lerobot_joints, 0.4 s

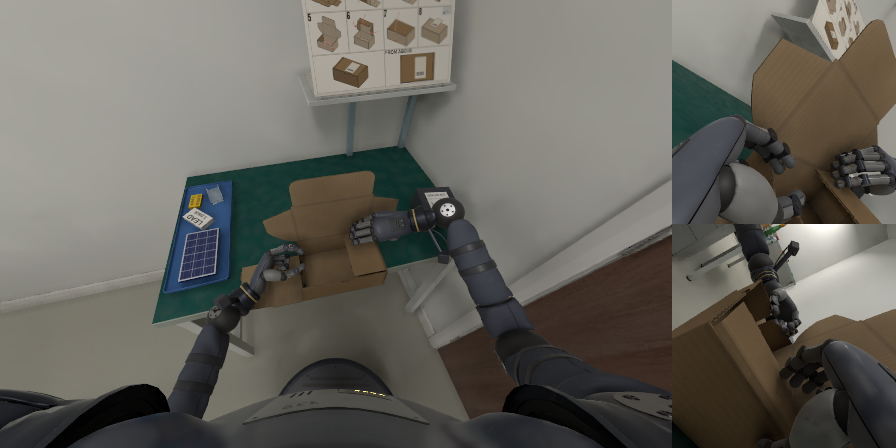R joints 19 24 -17 97 87 -79 -93, 487 -86 834, 32 47 -82, -35 87 36, 63, tips 15 8 124, 21 87 125, 4 86 125, -12 86 121, -26 83 111. L joints -21 12 -2 107 114 -37 -27, 418 97 834, 22 -97 -8, -95 -20 -24, 24, tips 18 -30 124, 24 -68 126, 8 -70 126, -10 -40 64, -21 -40 58. Torso joints 663. Base. Head 0 52. Camera 124 0 1368, 62 0 -79, 0 -100 0
{"right_j1.pos": 19.3, "right_j2.pos": 24.3, "right_j3.pos": -17.0, "right_j4.pos": 97.3, "right_j5.pos": 87.1, "right_j6.pos": -79.2, "right_j7.pos": -92.9, "right_grip.pos": 66, "right_thumb_x.pos": 15.0, "right_thumb_y.pos": 8.0, "right_thumb_z.pos": 124.2, "right_index_x.pos": 20.9, "right_index_y.pos": 87.2, "right_index_z.pos": 125.2, "right_middle_x.pos": 4.4, "right_middle_y.pos": 85.6, "right_middle_z.pos": 125.2, "right_ring_x.pos": -12.1, "right_ring_y.pos": 85.8, "right_ring_z.pos": 121.4, "right_little_x.pos": -25.8, "right_little_y.pos": 83.3, "right_little_z.pos": 110.7, "left_j1.pos": -21.1, "left_j2.pos": 11.7, "left_j3.pos": -1.8, "left_j4.pos": 107.2, "left_j5.pos": 114.0, "left_j6.pos": -37.1, "left_j7.pos": -27.4, "left_grip.pos": 25, "left_thumb_x.pos": 17.6, "left_thumb_y.pos": -30.1, "left_thumb_z.pos": 123.7, "left_index_x.pos": 23.6, "left_index_y.pos": -68.3, "left_index_z.pos": 125.5, "left_middle_x.pos": 7.5, "left_middle_y.pos": -70.0, "left_middle_z.pos": 125.8, "left_ring_x.pos": -9.7, "left_ring_y.pos": -40.4, "left_ring_z.pos": 64.4, "left_little_x.pos": -20.9, "left_little_y.pos": -39.6, "left_little_z.pos": 58.0, "t1.pos": 663.4, "forward.pos": 0.0, "left.pos": 0.0, "turn_left.pos": 0.0, "pan.pos": 0.0, "tilt.pos": 52.0}

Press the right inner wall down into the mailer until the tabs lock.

{"right_j1.pos": 17.8, "right_j2.pos": 25.3, "right_j3.pos": -20.6, "right_j4.pos": 102.5, "right_j5.pos": 75.6, "right_j6.pos": -74.5, "right_j7.pos": -88.7, "right_grip.pos": 61, "right_thumb_x.pos": 14.2, "right_thumb_y.pos": 7.2, "right_thumb_z.pos": 124.2, "right_index_x.pos": 20.9, "right_index_y.pos": 85.7, "right_index_z.pos": 125.2, "right_middle_x.pos": 4.4, "right_middle_y.pos": 77.6, "right_middle_z.pos": 125.2, "right_ring_x.pos": -12.1, "right_ring_y.pos": 77.8, "right_ring_z.pos": 121.4, "right_little_x.pos": -27.6, "right_little_y.pos": 90.2, "right_little_z.pos": 108.7, "left_j1.pos": -21.2, "left_j2.pos": 11.7, "left_j3.pos": -2.0, "left_j4.pos": 106.8, "left_j5.pos": 113.9, "left_j6.pos": -37.1, "left_j7.pos": -27.2, "left_grip.pos": 28, "left_thumb_x.pos": 15.6, "left_thumb_y.pos": -26.2, "left_thumb_z.pos": 124.3, "left_index_x.pos": 23.6, "left_index_y.pos": -68.4, "left_index_z.pos": 125.5, "left_middle_x.pos": 6.5, "left_middle_y.pos": -68.3, "left_middle_z.pos": 125.5, "left_ring_x.pos": -9.9, "left_ring_y.pos": -40.0, "left_ring_z.pos": 64.5, "left_little_x.pos": -20.6, "left_little_y.pos": -39.7, "left_little_z.pos": 58.2, "t1.pos": 662.9, "forward.pos": 0.0, "left.pos": 0.0, "turn_left.pos": 0.0, "pan.pos": 0.1, "tilt.pos": 51.9}
